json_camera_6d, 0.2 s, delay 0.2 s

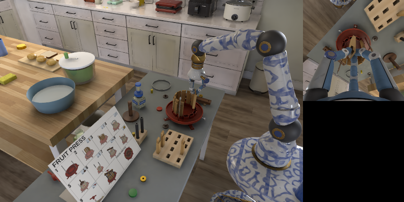R 236 -54 1171, 3 80 60, -99 -5 12, 3, tips 0 -13 147, 6 5 145, -7 5 144. Base. Camera 1703, -1 -79 -61
{"arm": {"position": [0.236, -0.054, 1.171], "rotation": [-0.120, 0.600, -0.791, -0.992, -0.046, 0.116], "gripper": 0.003, "thumb": [0.000, -0.013, 0.147], "index": [0.006, 0.005, 0.145], "middle": [-0.007, 0.005, 0.144]}, "base": [0.000, 0.000, 0.000]}

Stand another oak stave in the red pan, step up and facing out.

{"arm": {"position": [0.261, -0.126, 1.213], "rotation": [0.030, 0.603, -0.798, -0.998, 0.058, 0.005], "gripper": 0.000, "thumb": [0.000, 0.006, 0.136], "index": [0.001, -0.010, 0.138], "middle": [-0.003, -0.006, 0.139]}, "base": [0.000, 0.000, 0.000]}
